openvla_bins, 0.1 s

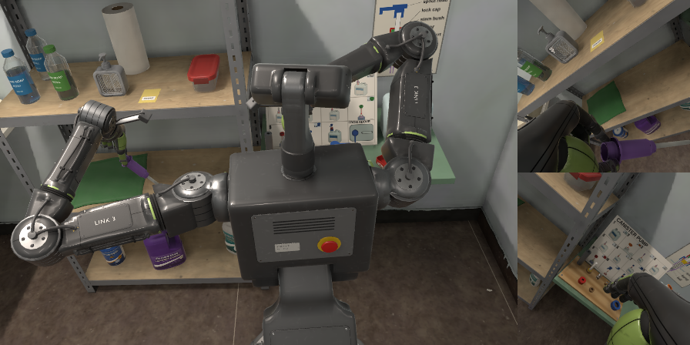R 85 -87 1115, 8 76 65, -2 -65 76, 96, tips 15 -12 123, 21 106 124, 4 106 125, -13 107 122, -28 104 102. L -371 -42 1165, 2 77 64, 25 62 -75, 11, tips 16 -28 124, 16 -63 126, 7 -45 63, -10 -43 56, -22 -42 51. Base. Camera 1742, -9 -76 -65

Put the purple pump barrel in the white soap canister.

128 128 128 128 128 128 255 128 128 128 128 128 128 128 128 128 128 128 128 128 128 128 128 128 128 128 128 128 0 128 128 128 128 128 128 128 128 128 128 128 128 128 128 128 134 111 128
